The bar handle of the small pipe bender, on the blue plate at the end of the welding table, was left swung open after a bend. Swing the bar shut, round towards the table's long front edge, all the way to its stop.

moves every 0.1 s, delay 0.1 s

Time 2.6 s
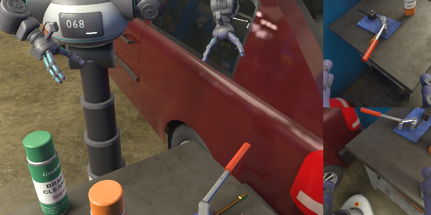C532 R447574410572566478473497404083t500450596i508549597m492549597e372512428 L540575436492556418410531530083t500550596i508451597m492451597e521502455

hold
R497500500 L500504494500501499500t500496500i500504500m500504500e501505491
R493500499 L501512484500503497500t500493500i500507500m500507500e503512481
R486501496 L502520474501505495500t500490500i500510500m500510500e506516479
R479502495 L503527466501507494500t500490500i500510500m500510500
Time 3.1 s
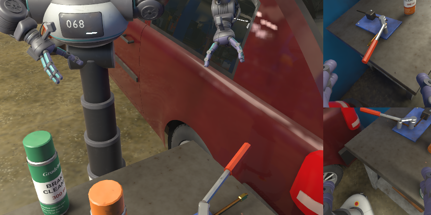C532 R443574410572566478473497404083t500450596i508549597m492549597e370512430 L540580429491557418412534534075t500543596i508458597m492458597e522507449

R473502494 L502531461501508492500t500493501i500505501m500505501e511520486
R469502494 L502532460501508491500t500503500i500500499m500500499e510522485
R466502493 L503532460501508491500t500502500i500501500m500501500
R466502492 L503534460501508491500t500500499i500502499m500502499
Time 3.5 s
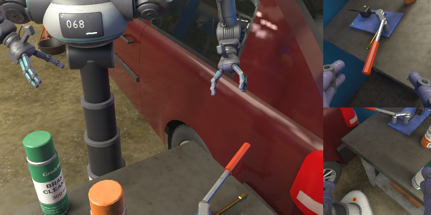C532 R432575407572566478473497404083t500450596i508549597m492549597e364511436 L541592414488559420421543543066t500540597i508462597m492462597e526513444

R468503493 L502534461500508491500t500496499
R471502494 L502532464500508491500t500493500i500506500m500506500
R477502496 L502527470500507492500t500480499i500515500m500515500
R484501497 L501521477500505493500t500499500i500500501m500500501
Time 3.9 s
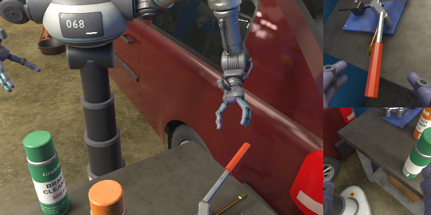C532 R419576404572566478473497404083t500450596i508549597m492549597e359511443 L542606398487561422433552552058t500535596i508466597m492466597e528527435

R492501498 L500513486500503496500i500496500m500496500
R497500499 L500505495
L500501499
hold
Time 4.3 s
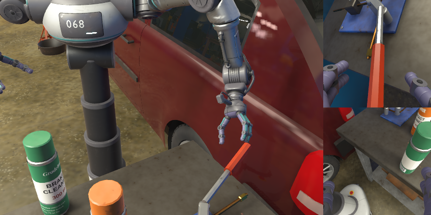C532 R416576404572566478473497404083t500450596i508549597m492549597e358511445 L542611393487562423437555555059t500535596i508465597m492465597e527533431

Lt500499500
L502504498500500499500t500494500i500504500m500504500
L505511494499500498500t500491500i500507500m500507500
L507516491499500498500t500489500i500510500m500510500
L507518490500499498500i500511500m500511500
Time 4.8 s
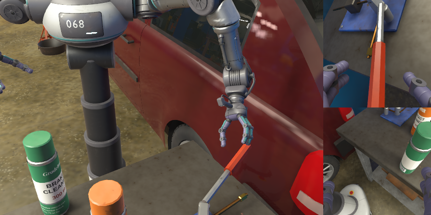C532 R416576404572566478473497404083t500450596i508549597m492549597e358511445 L543614392488562422438557555052t500531596i508468597m492468597e527536430

L506516491t500495500i500512500m500512500
L505513493500500499500t500497500i500512500m500512500
L504509494499500499500t500494500i500512500m500512500
L503506495t500492500i500512500m500512500
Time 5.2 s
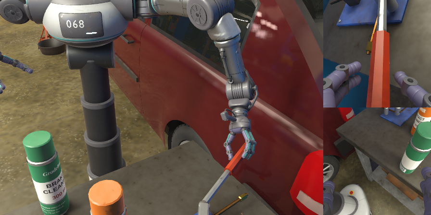C532 R416576404572566478473497404083t500450596i508549597m492549597e358511445 L546620388490562422439558554031t500523596i508481597m492481597e528544429

L501504497500500499500t500489500i500506500m500506500
L501503499t500491500i500503500m500503500
Lt500495498i500505498m500504498
L500500500500499500500t500493496i500510496m500507497
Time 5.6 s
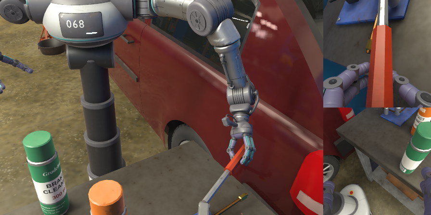C532 R416576404572566478473497404083t500450596i508549597m492549597e358511445 L547623386490562422440559554013t500513597i508489597m492490597e528547429

L498499501500499501500t500496497i500509496m500506497
L496499502500498501500t500493497i500511496m500506498
L491499505500496502500t500493498i500512496m500504499
L485499508500494503500t500491497i500514495m500505499
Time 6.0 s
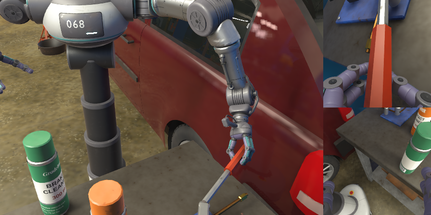C532 R416576403572566478473497404083t500450596i508549597m492549597e358511445 L547623387492562422437558552008t500512595i508488597m492497594e527546429

L477498511500491505500t500491497i500520491m500508497
L469497513500488507500t500492496i500526488m500514493
L463497513500486508500t500492496i500528487m500517491
L461497511500485508500t500487493i500524490m500515493
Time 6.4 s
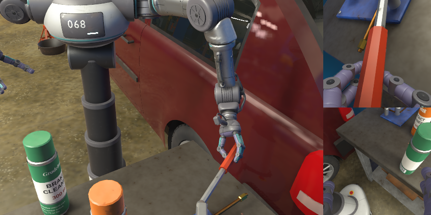C532 R417576403571566478473497404083t500450596i508549597m492549597e358511445 L539623391500561421425552541009t500509595i508484599m492492597e525542428

L460497509499485509500
L459497506498485509500
L459497504498485509500
L460497501498485509500
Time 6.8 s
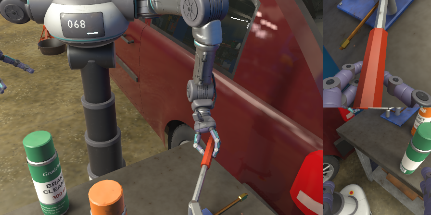C532 R417576404571566478473497404083t500450596i508549597m492549597e358511445 L527623394510561422413543523008t500507594i508483599m492493596e522541426

L460497498498485508500e481500489
L460496496498485509500e478503489
L461496494497485509500
L462496492497485509500t500490494i500524491m500512494
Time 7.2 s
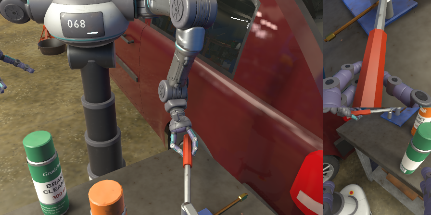C532 R417576404571566478473497404083t500450596i508549597m492549597e358511445 L514623394521561424405532500007t500507594i508483599m492493596e515543422

L463496490497485509500
L464496487496485509500
L464497485495485508500
L465497483495485508500
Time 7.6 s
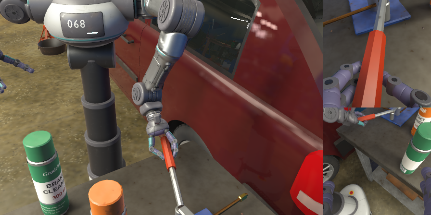C532 R416576404571566478473497404083t500450596i508549597m492549597e358511445 L501623391531561427405520476008t500506594i508481599m492492596e508545419

L467497481495485509500t500490493i500526489m500515493
L468497480495484509500
L470497479495485508500
L473497478495486507500
